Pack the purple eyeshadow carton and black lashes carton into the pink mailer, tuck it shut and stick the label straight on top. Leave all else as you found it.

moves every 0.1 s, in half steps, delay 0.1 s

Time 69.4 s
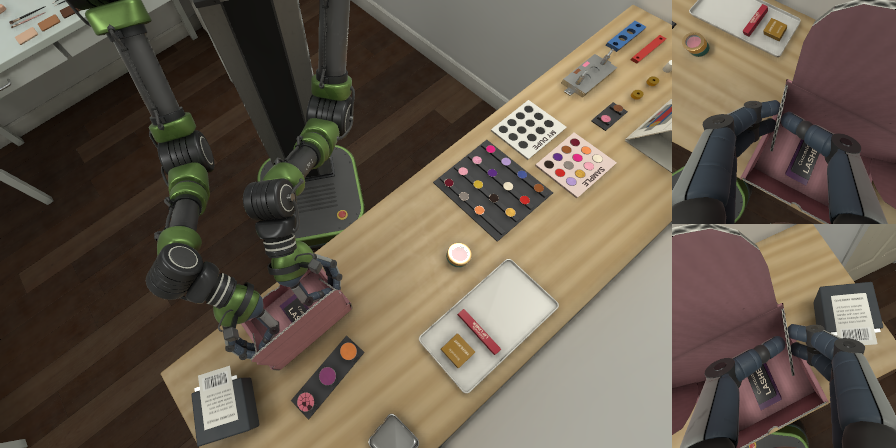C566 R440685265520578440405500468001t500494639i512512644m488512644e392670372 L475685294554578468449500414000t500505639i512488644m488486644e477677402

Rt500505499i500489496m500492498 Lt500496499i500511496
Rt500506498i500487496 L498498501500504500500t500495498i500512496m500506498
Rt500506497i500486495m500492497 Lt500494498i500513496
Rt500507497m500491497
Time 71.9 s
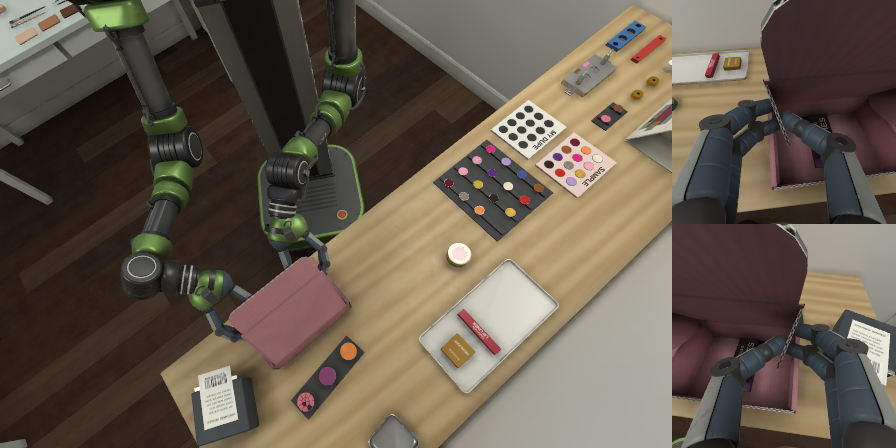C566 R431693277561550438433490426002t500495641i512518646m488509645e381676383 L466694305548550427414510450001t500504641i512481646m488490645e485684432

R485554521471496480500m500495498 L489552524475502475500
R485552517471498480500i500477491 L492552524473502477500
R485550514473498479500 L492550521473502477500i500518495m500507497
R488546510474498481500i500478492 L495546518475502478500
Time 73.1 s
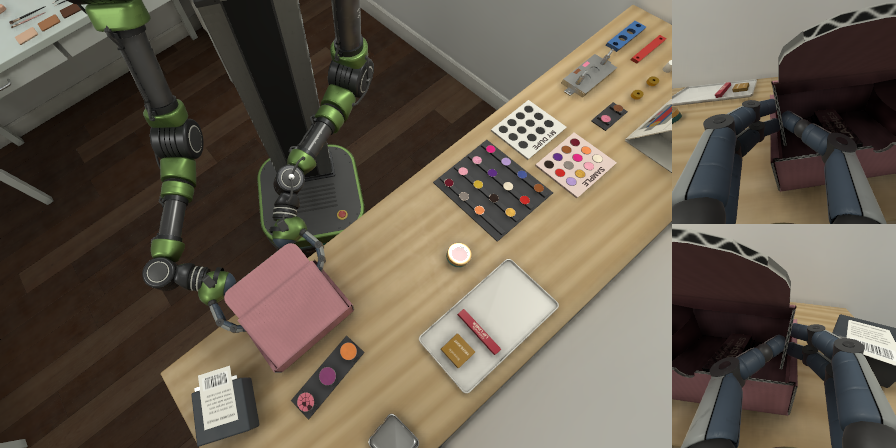C566 R425707280569512429431483430000t500495641i512514645m488508645e378680392 L464708311555513418417517447000t500504641i512485646m488491645e490685441

Li500513496m500507497
L501502502t500496498i500506498m500503499
L505502504t500501500i500500501m500499500
L505502508t500502500i500498500m500498500
Rt500508495 L503500517t500503500i500498500m500498500
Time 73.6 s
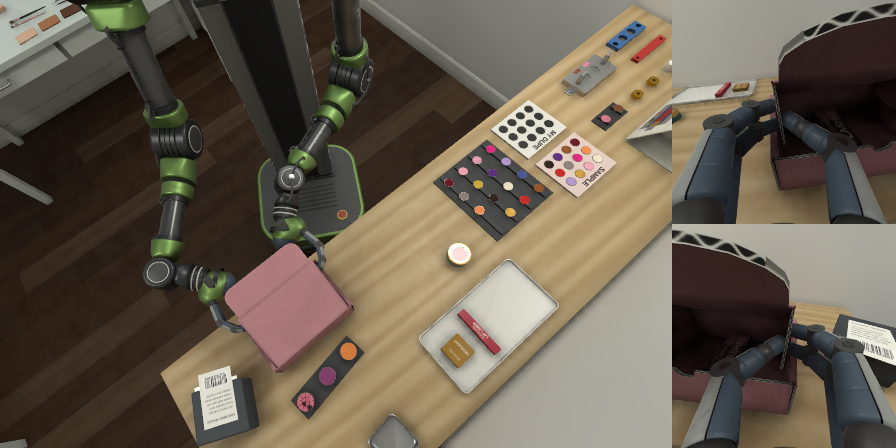C566 R425708280569512429431483430000t500495641i512513645m488508645e378680392 L464708311555513417417517447002t500505642i512484647m488489645e490685441

Rt500509495i500483494m500494498 L489498540t500504500i500497499m500497499
Ri500485494 L481496564501500502500t500511502i500494499m500493500
L503492581503502505500t500512503i500494500m500491501
L538488580509502511500t500511503i500498500m500493501
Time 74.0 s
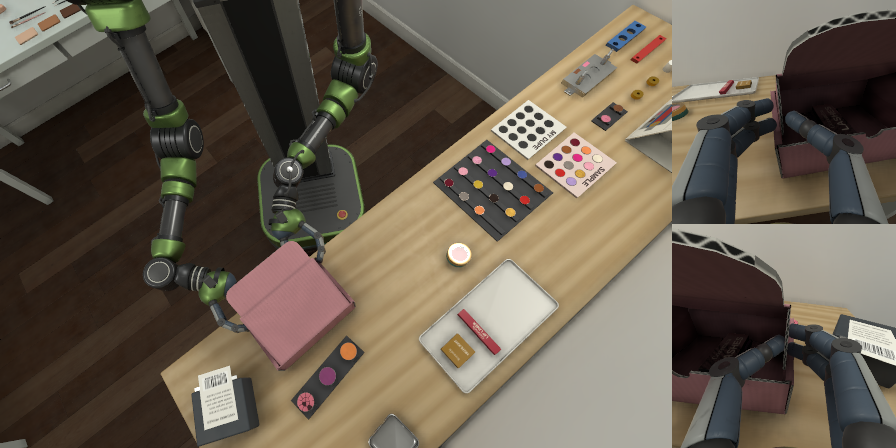C566 R426708280569513429431483430000t500494641i512512645m488509645e378680392 L462708318555514417417517448015t500513643i512479646m488483645e492684444

L568484556514502515500t500507502
L579478528517502520500t500504501
L580474507518502522500m500500501
L575466491520504525500
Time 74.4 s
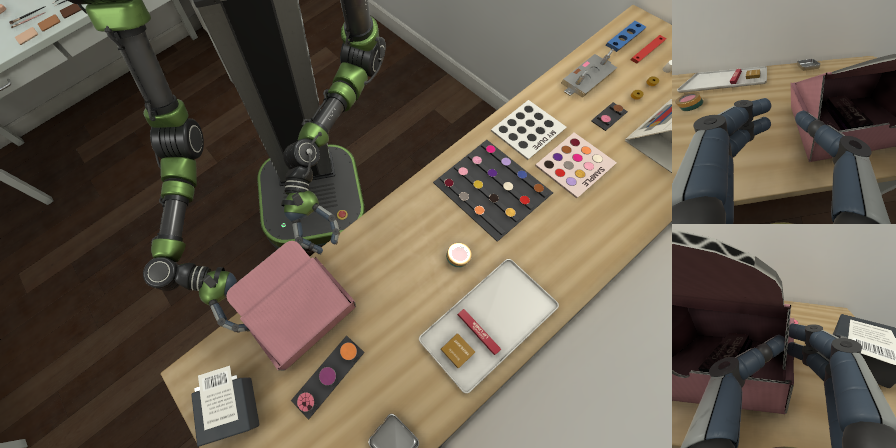C566 R426708280569513429431483430000t500494641i512512645m488509645e378680392 L472705327552525418414514450027t500522645i512478646m488478646e498682456

L564458478523504528500t500501500
L555450468523506533500
L544436454528508537500
L532426442531510542500
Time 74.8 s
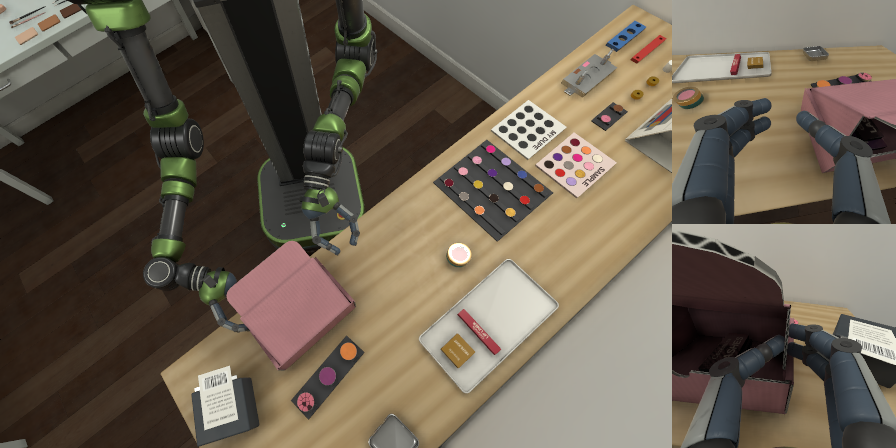C566 R426708280569513429431483430000t500494641i512511645m488508645e378680392 L483699323544544422412506453028t500523645i512478646m488478647e493682459

L510430425535510544500
L490448412536510546500
L467472398537510543500
L450492387537508543500
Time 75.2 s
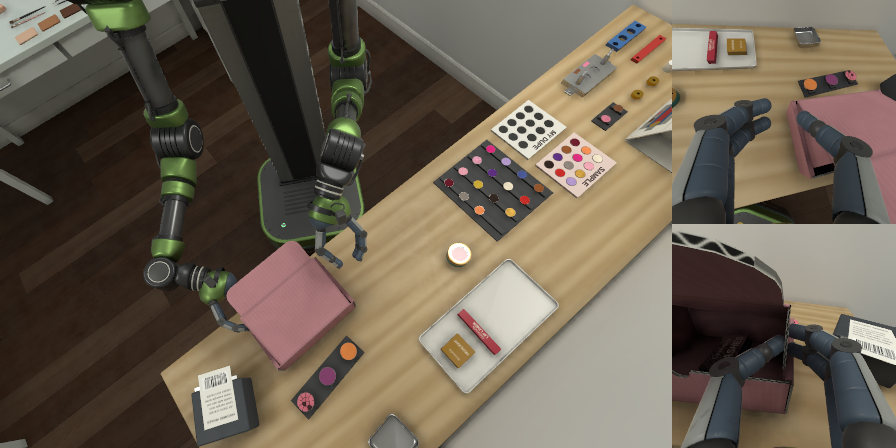C566 R426708280569513429431483430000t500494641i512511645m488508645e378680392 L484690310526568431410492458028t500523645i512478646m488478647e488685440

L442510381533508541500
L438522378530506536500
L439536380524506530500
L439544385520506525500
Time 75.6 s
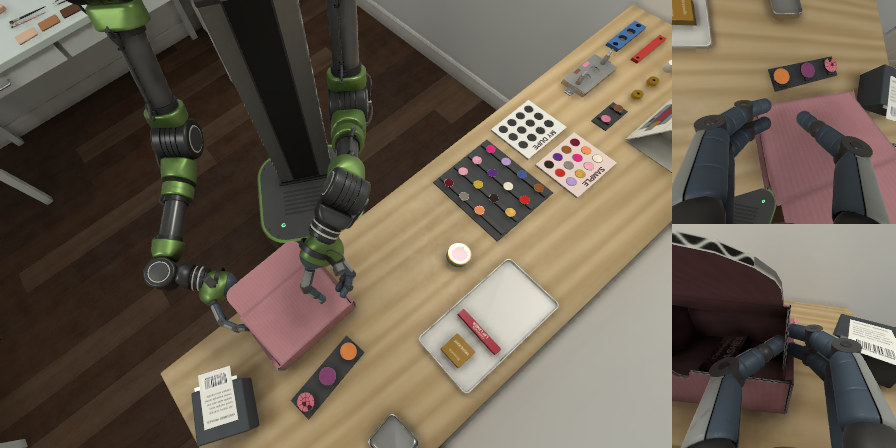C566 R426708280569513429431483430000t500494641i512511645m488508645e378680392 L475692291506583445411479459028t500523645i512478646m488478647e488681412

L444552396516504521500
L450554409512502516500
L455556429506502510500
L461554449
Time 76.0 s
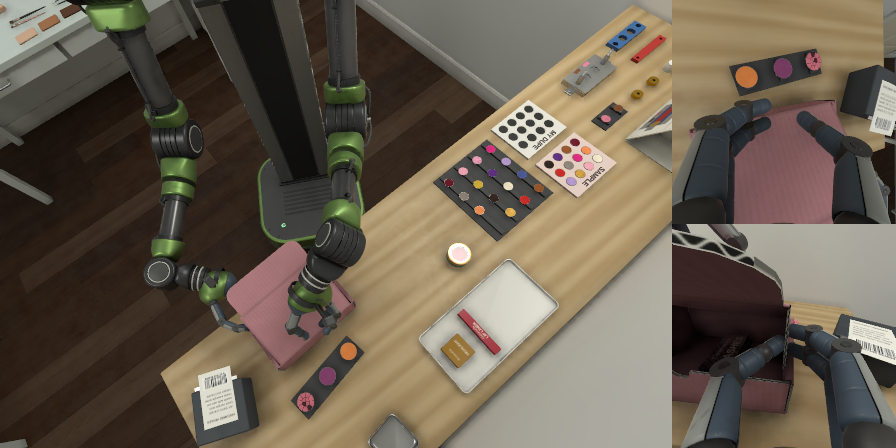C566 R426708280569513429431483430000t500494641i512511645m488508645e378680392 L465701273495588453413473458028t500523645i512478646m488478647e486673393

L474542469
hold
hold
Rt500510495m500495498 L499502503
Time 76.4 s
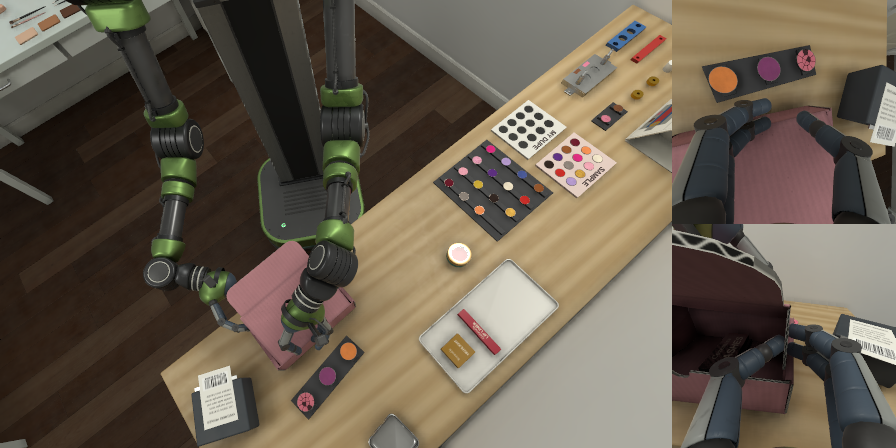C566 R426708280569513429431483430000t500494641i512511645m488508645e378680392 L461707267494588454413472459028t500523645i512478646m488478647e485669387

hold
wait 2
R498500501t500509496i500488496m500496499
R496500498t500503499i500495499m500498500
R492500498t500499500i500501500m500501500
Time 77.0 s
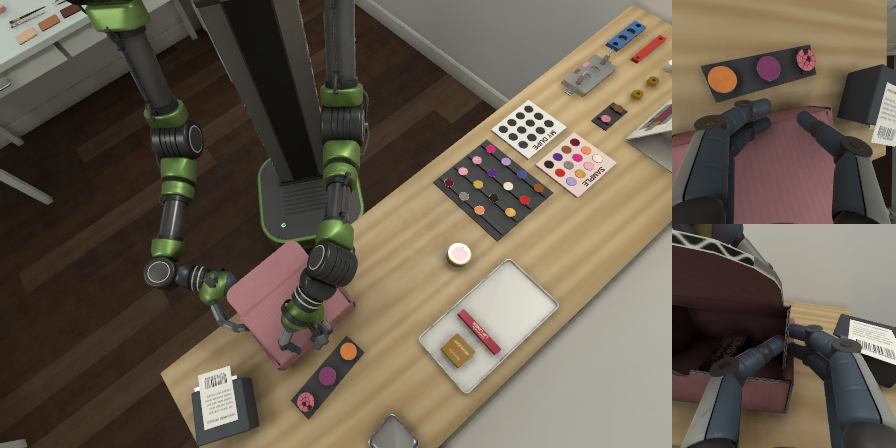C566 R426708280569513429431483430000t500494641i512512646m488509646e378680392 L461707268494588454413472459028t500523645i512478646m488478647e485670387

R485500502t500498500i500502500m500502500
R465496520t500498500i500503500m500504500
R446490538497500502500t500497500i500504500m500505500
R436472540489498512500t500485501i500512500m500514500
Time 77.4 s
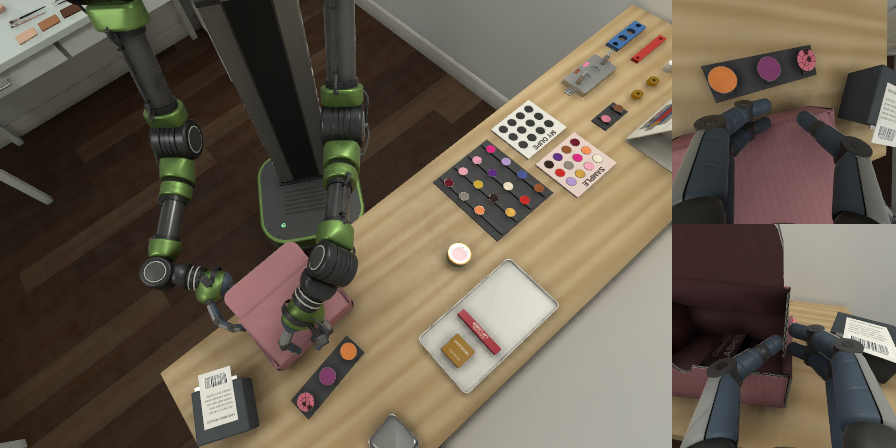C566 R422708281569513429431483430005t500491642i512514646m488511646e377680393 L461707267494588454413472459028t500523645i512478646m488478647e485670387

R438454532478496521500t500483503m500513501
R445436518470494531500i500508501m500510501
R451428512464492537500
R458422512462492541500m500503500
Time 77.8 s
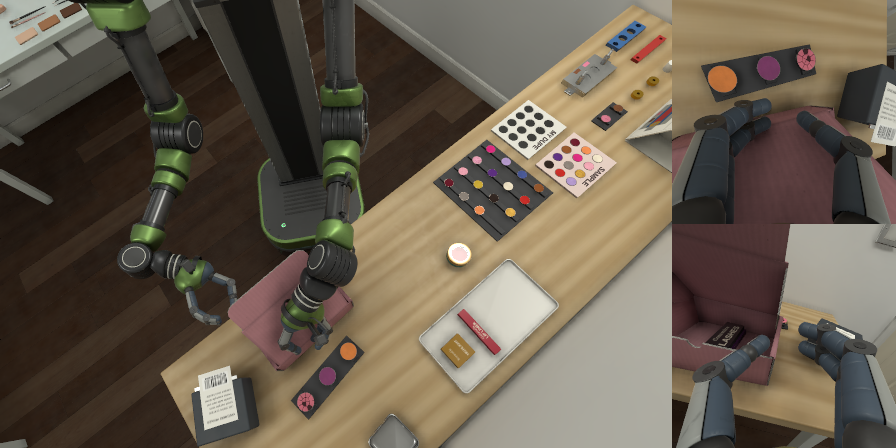C566 R412701286569513429436466431033t500475645i512525646m488524647e375682399 L461707268494588454413472459028t500523645i512478646m488478647e485670387

R466418517460492542500i500501500
R484418524458492543500m500501500
R505420530458492543500
R528428537460492542500
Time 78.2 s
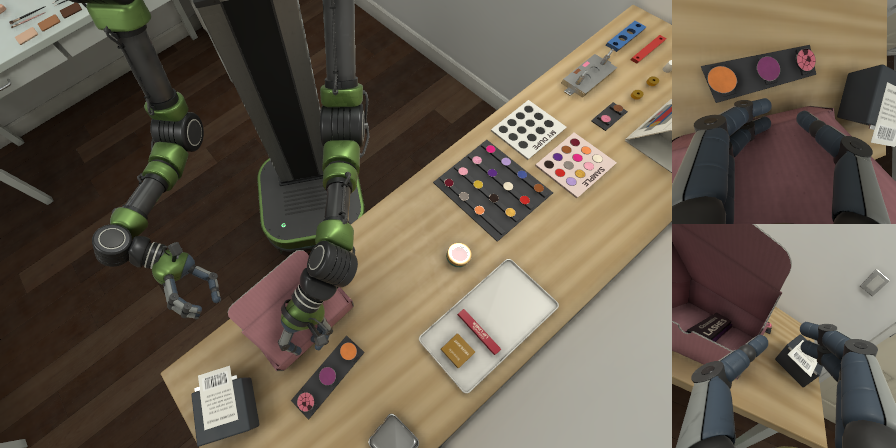C566 R407687289569514429451437440035t500474645i512526647m488526647e375682401 L461707267494588454413472459028t500523645i512478646m488478647e485670387

R546434540461492539500
R560444540462492538500
R569450539462492538500
R576458538464492537500
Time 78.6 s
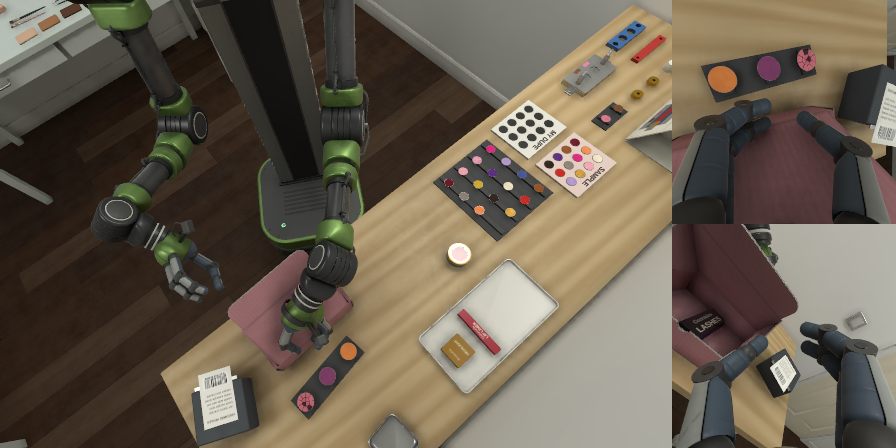C566 R414677295569514429471416455035t500474645i512526647m488526647e377684407 L461707268494588454413472459028t500523645i512478646m488478647e485670387

R580462533464492537500
R580468530465492534500
R580472526466492533500
R571478524471494530500
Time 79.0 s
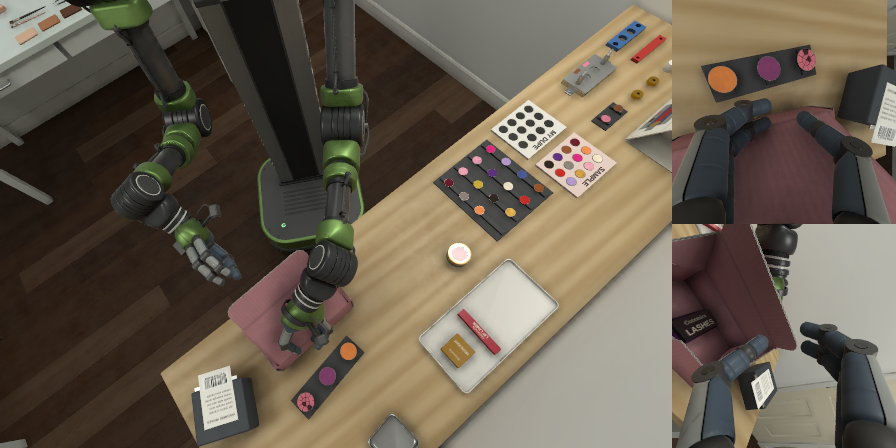C566 R427671300570514430492404473035t500474645i512526647m488526647e379684411 L461707268494588454413472459028t500523645i512478646m488478647e485670387

R564480519474494526500
R553486516478496521500
R542490511482496516500
R529494508
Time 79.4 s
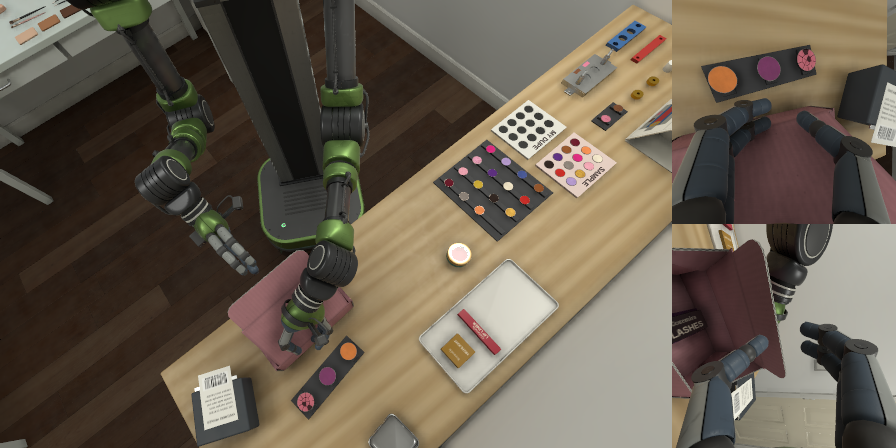C566 R438668303570514430507401487035t500474645i512526647m488526647e381684413 L461707268494588454413472459028t500523645i512478646m488478647e485670387

hold
hold
hold
R499494491500498500500t500503500i500496500m500496500 L505496508500494500500
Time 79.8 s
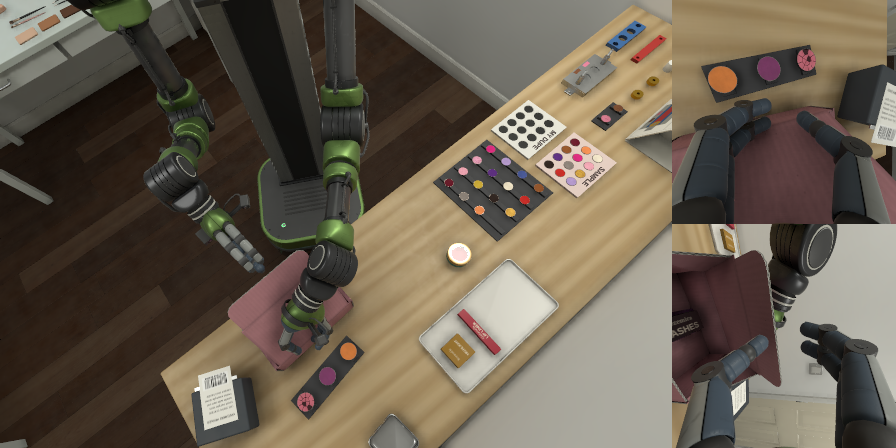C566 R440668303570514430510401490035t500474645i512526647m488526647e381684413 L461707268494588454413472459028t500523645i512478646m488478647e485670387

R501494483t500504500i500495500m500495500 L508494514500490500500
R505504478i500495500m500495500 L508494514
R512520478501498502500t500504500i500495500m500495500 L504496510
R516528480t500504500i500495500m500495500 L501500506500498500500
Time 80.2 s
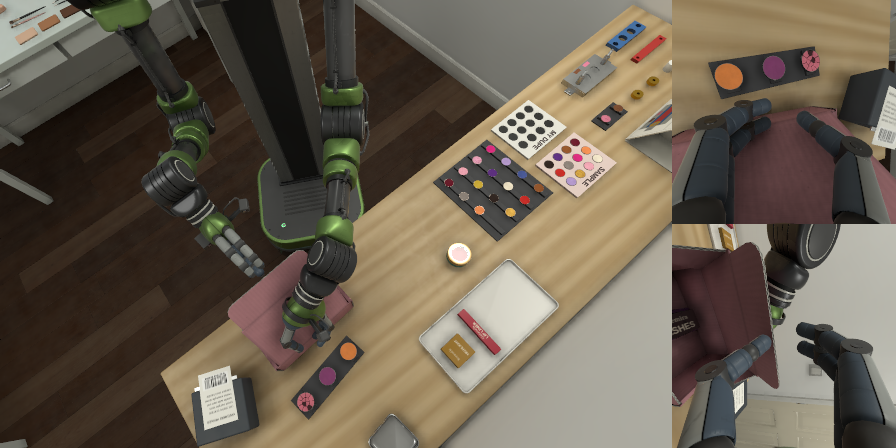C566 R441668300570514430510401490027t500477645i512521647m488521647e382684411 L462707269496588453415472455028t500523645i512478646m488478647e485671389

R515530483t500504500i500495500m500495500 L499502506
R511526488497500499500t500504500i500495500m500495500 L499502506
R507522493495500496500t500504500i500495500m500495500 L498500504
R503518501493500493500t500504500i500495500m500495500 L498500504
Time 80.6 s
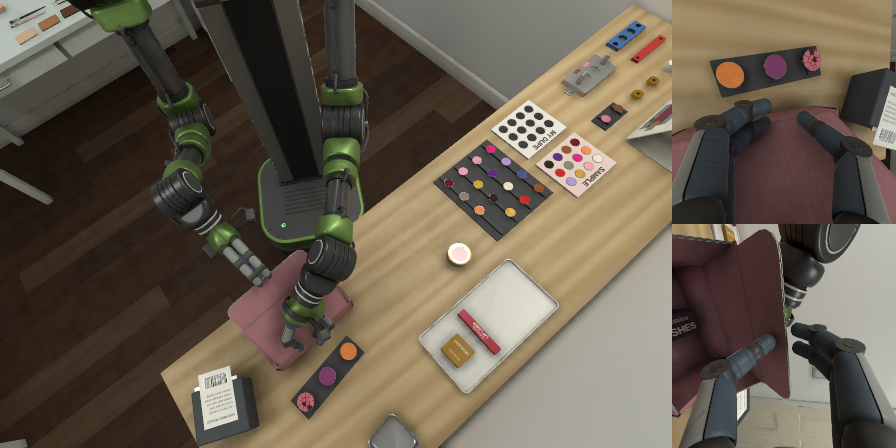C566 R443673297571514431510401491016t500482645i512515647m488515647e382684409 L462707270496588454415472455028t500523645i512478646m488478647e485671389

R499514506491500489500t500504500i500495500m500495500 L498500504
R495512508488500489500t500504501i500500499m500495500
R494510509487500487500t500504501i500501500m500495500
R494510509487500487500t500500499i500498499m500499499 L499498503
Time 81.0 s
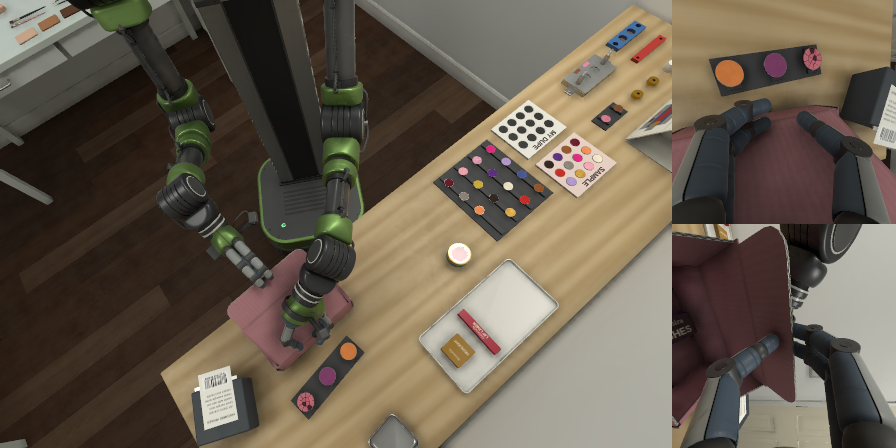C566 R443675298572506430504400496009t500487646i512513647m488511647e381684413 L462707270496588454415472455028t500523645i512478646m488478647e485671390

R494508509487500487500t500508496i500489497m500492496
R495506508489500490500t500516491i500482493m500485492 L499500503
Rt500522488i500480491m500481491
Rm500483492
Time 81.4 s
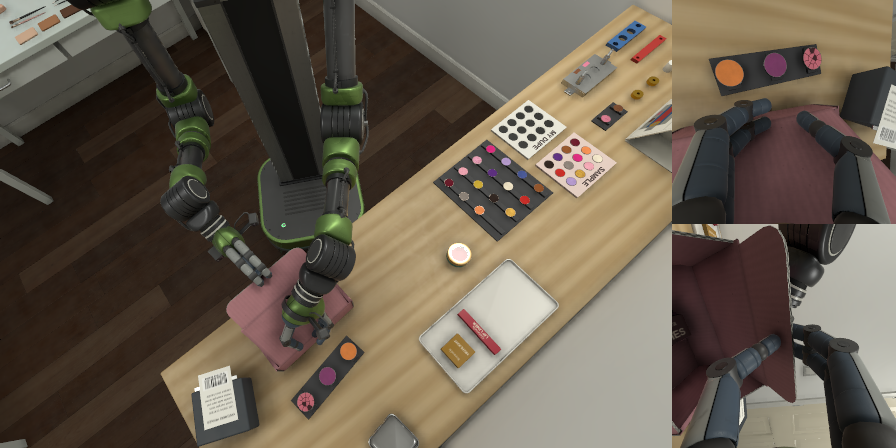C566 R442677299572497430498400502004t500488644i512510646m488509646e380685418 L461707270496588454415472455028t500523645i512478646m488478647e485671390

Rt500519490
Rt500517492m500483492
Lm500499499
hold
L499498503
R503496501 Lm500499500
Lm500499501
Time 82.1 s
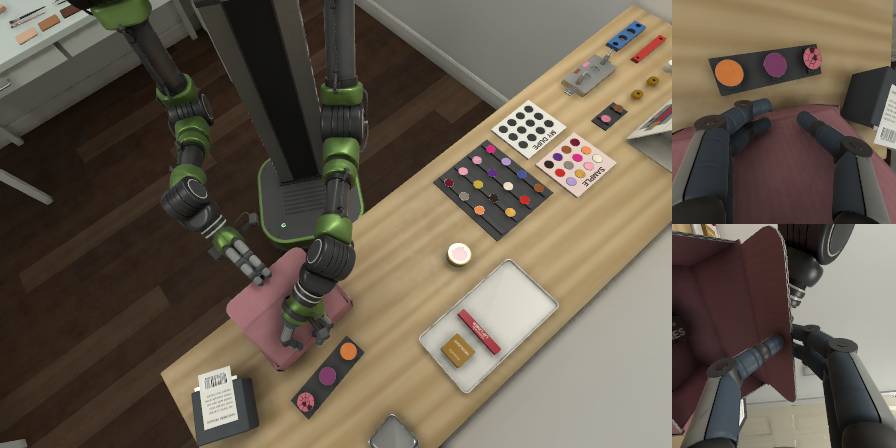C566 R442677299572497430498400502002t500490643i512510646m488508646e380685418 L461707270496588454415472455028t500523645i512478646m488478646e485671390

hold
hold
R497512507488500489500 L500500504
R493526511481500481500 L500500504498500501500
R489540516481500481500i500482491m500482490
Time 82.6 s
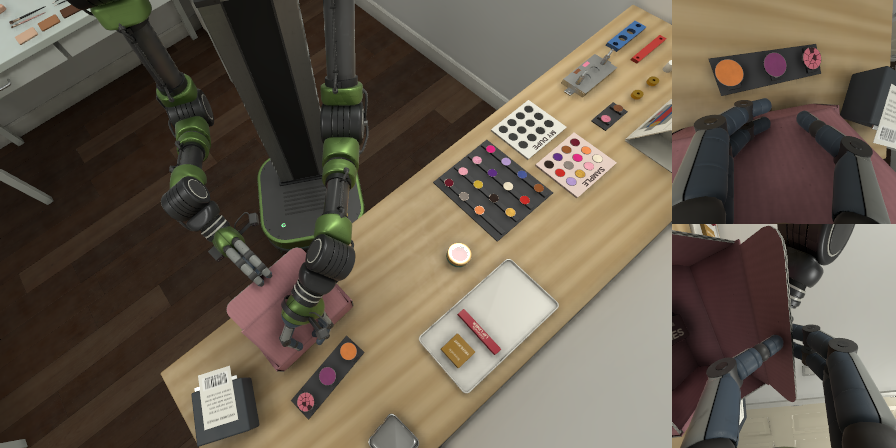C566 R442676299572495430497400504002t500491643i512510646m488508646e379685419 L461707270496588454415472455028t500523645i512478646m488478647e485671390

R489542516
R491544513t500515493 L499500503
R494546509
R497546507
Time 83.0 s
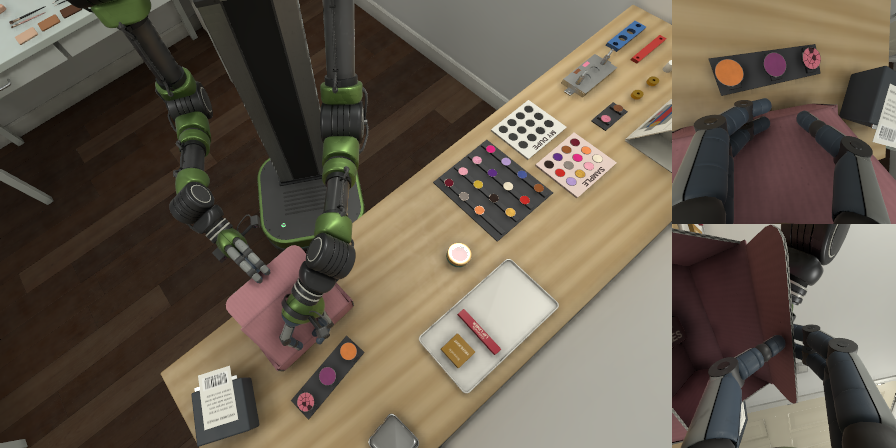C566 R440682301571484431488401512000t500494642i512510646m488508646e378685425 L461707270496588453415472455028t500523645i512478646m488477647e485672390

R498546504t500511495i500481490m500481490 L498502504m500501500
R501546502t500509496m500480490
R502546499
R503534498
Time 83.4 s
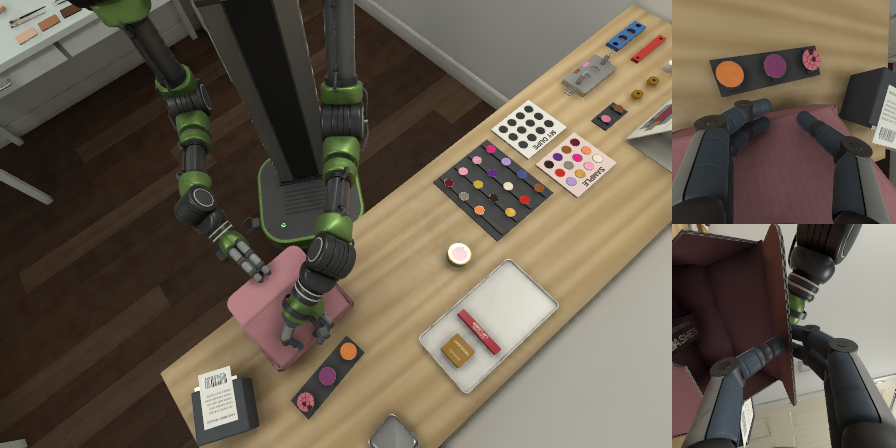C566 R439688303571483431488402512000t500495641i512509645m488508645e377684427 L462707270496588452415472455028t500523645i512478646m488477647e485672390

Rt500511495i500484493m500482491
Lm500502499
Rt500513493
hold
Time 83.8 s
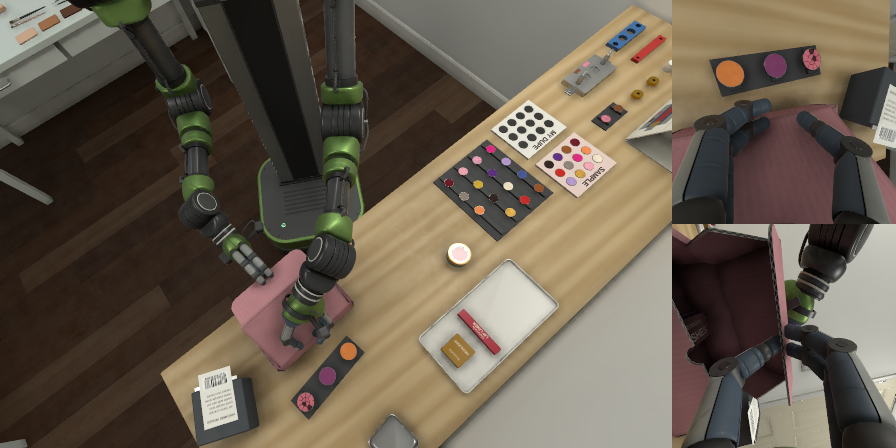C566 R439692303571483431488402512000t500492643i512507645m488507645e377684427 L462707270496588453415472455028t500523645i512478646m488478647e485672390

hold
R507512496506500506500t500507497i500492497m500491496 L497502502
R509522492511500510500t500500501i500499500m500499500 L494504501502498503500
R511528488517500515500t500499500i500501500m500501500 Lm500502500
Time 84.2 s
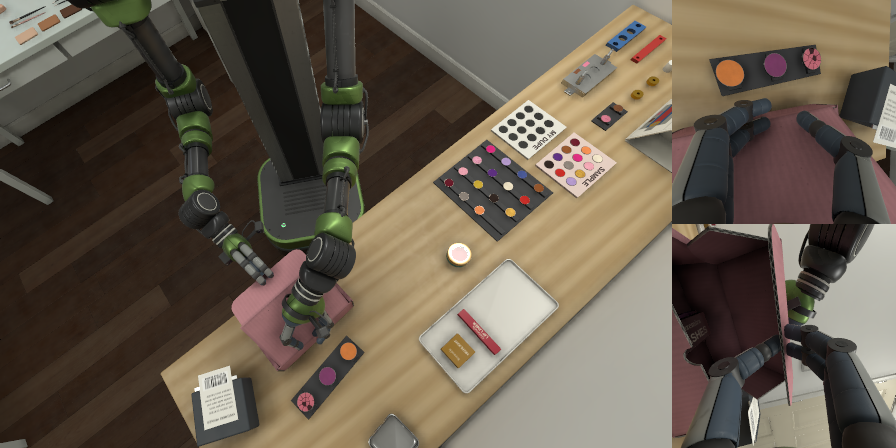C566 R439693302571483431488401512000t500492643i512507645m488507645e377684427 L462707270496588453415472455028t500523645i512478646m488478646e485672390

R511530488521500518500t500498500i500503500m500502500
R511528491524500523500t500497499i500503500m500503500
R507526493525500525500t500492500i500509500m500509500
R504524495527500528500t500485501i500515501m500514501
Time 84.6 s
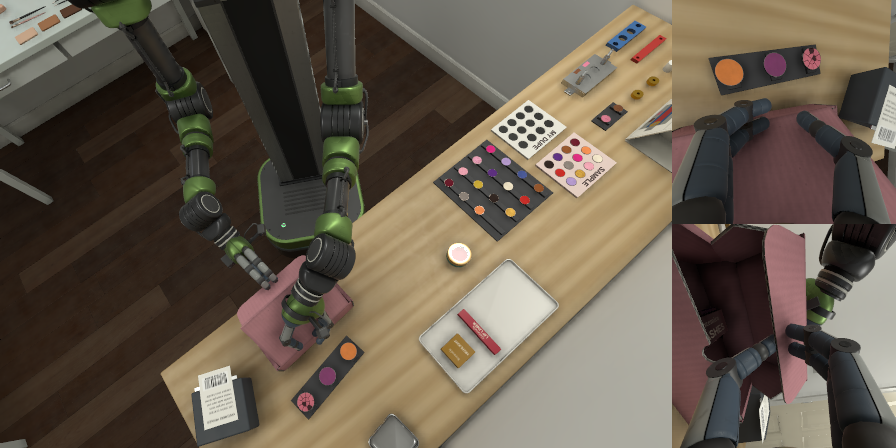C566 R440697301571496430497400502007t500488644i512511645m488512645e378685424 L461707270496588453416472454029t500523645i512478646m488477646e485671390

R504522495531498530500t500484501i500515501m500514501 Lm500504500
R503516498531500530500t500492501i500513501m500511501
R500516500528500530500t500499501
R498510501526500526500i500499500 Lm500504500
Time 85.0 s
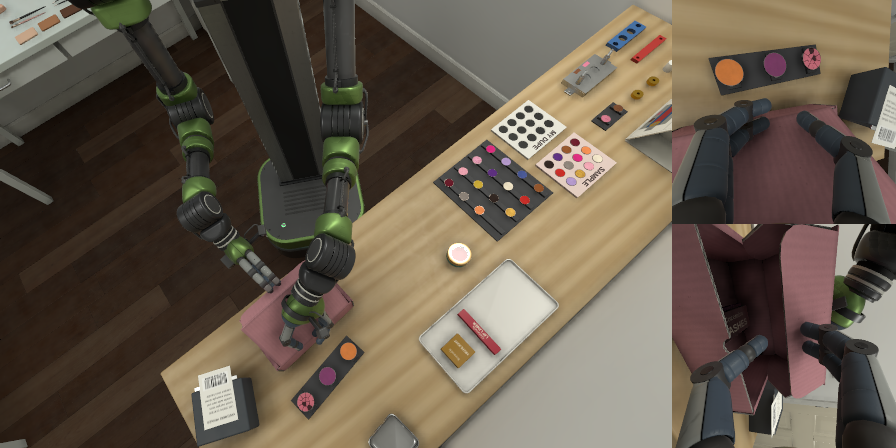C566 R441701300571518432513402487039t500472645i512528647m488529646e380685418 L461707270496588453416472454028t500523645i512478646m488477647e485671390

R498506501522500524500i500496500m500497500 L498502504m500504500
R500502500518500517500i500495500m500494500 L500490500m500504500
Rm500493500 L500476500
R500502500m500491500 L485450514500500500500
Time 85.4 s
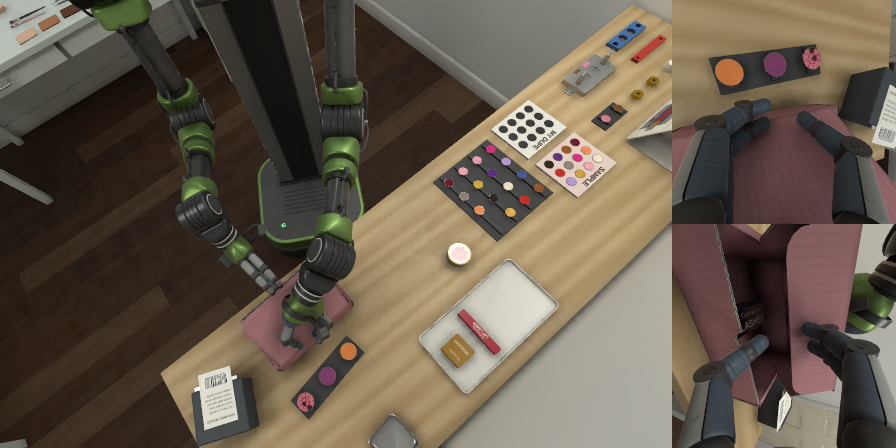C566 R440703300567535435525406475039t500474646i512527647m488533647e381684413 L461707270496588453416472454028t500523645i512478646m488478647e485672390

Rm500492500 L469432534m500501499
Rm500493500 L454426555m500498500
Rm500494500 L450432560
L461454548m500497500
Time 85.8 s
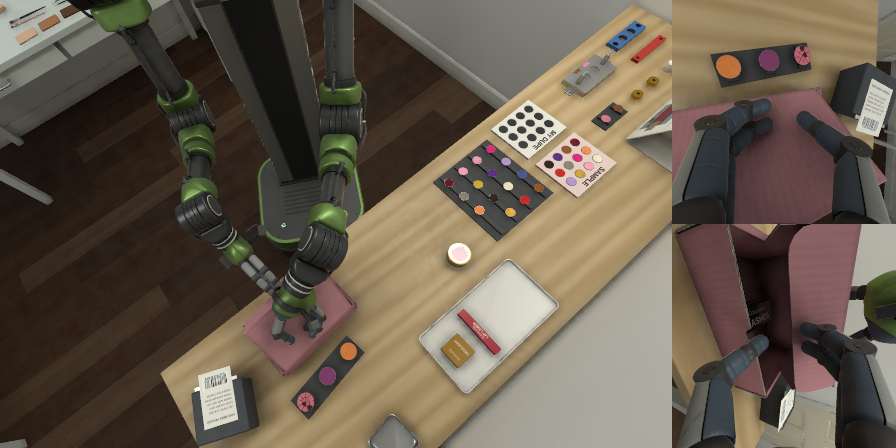C566 R440703300566538435527408473035t500474646i512525647m488526647e382684412 L457698274496588453416472454027t500523645i512478646m488480646e483673392

hold
hold
Rm500502501 Lm500499500
Rm500504501
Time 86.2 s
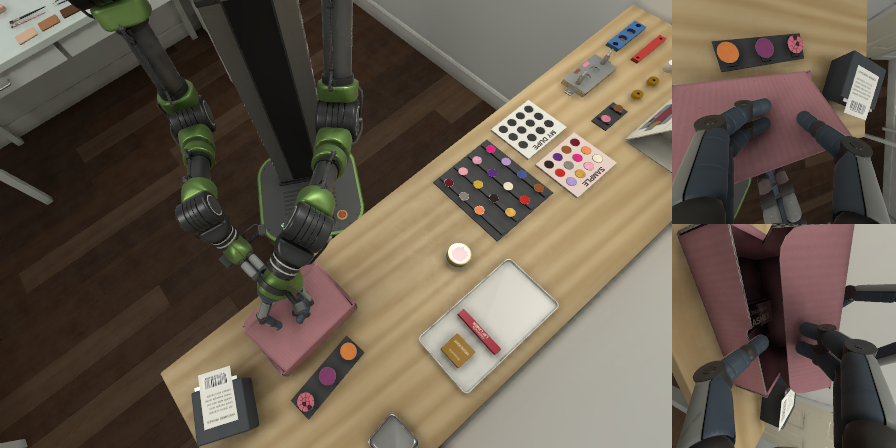C566 R440703300566538435527408473032t500474646i512525647m488520646e382684412 L453692280496588453416472454028t500523645i512478646m488478646e482674395

Rm500505501
Rm500506501 L498502504494498494500
Rm500506501 L494504509479494482500
R502502496503498505500m500506501 L491506513471494476500
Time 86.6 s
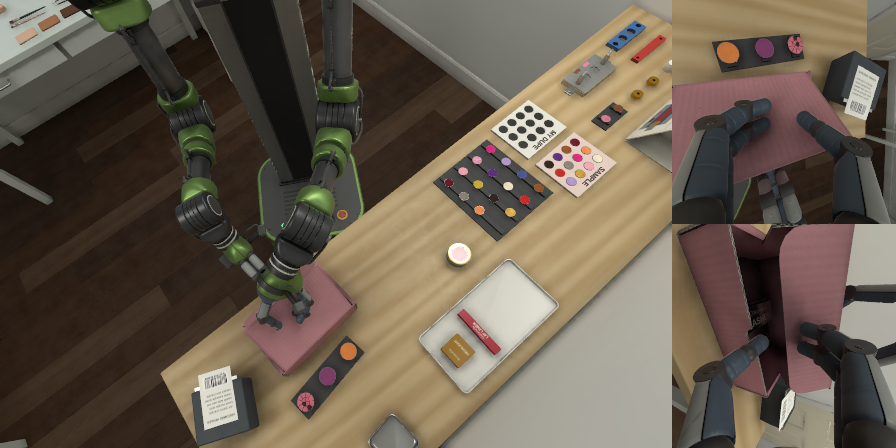C566 R440703300566539435527408473033t500474646i512525647m488522646e382684412 L453692280497588452415472454028t500523645i512478646m488478646e482674395

R507508489511494514500 L488510515471494476500
R507514489519492523500m500505501 L486514516476496480500
R501518494525494529500 L486520518479498482500
R495522503524498527500m500506502 L486522518484498486500m500500501
